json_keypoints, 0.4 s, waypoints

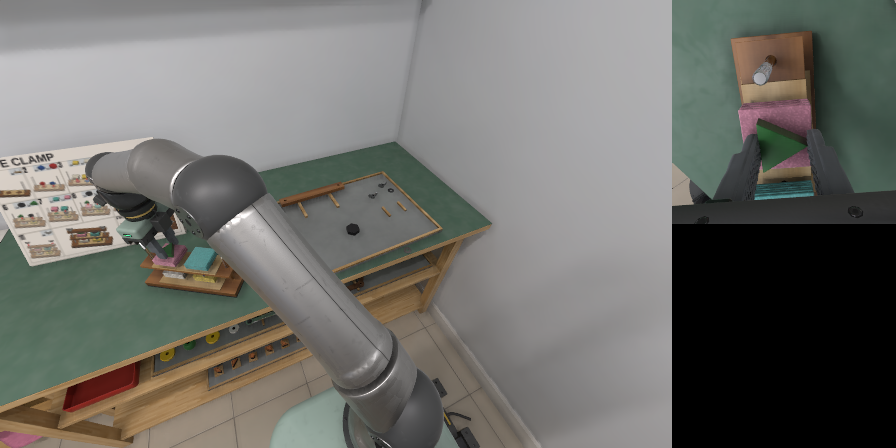R 559 344 881, 0 0 -100, 85 -52 0, 36. Base. Camera 7 118 1393, 64 -28 -72, -39 -92 0
{"arm": {"points": [559.3, 344.4, 1001.3, 535.0, 358.6, 881.3, 583.1, 329.3, 881.3]}, "base": [0.0, 0.0, 0.000]}

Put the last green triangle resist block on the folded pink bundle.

{"arm": {"points": [558.9, 344.1, 999.7, 527.7, 362.3, 879.6, 589.6, 324.6, 879.7]}, "base": [0.0, 0.2, 0.000]}
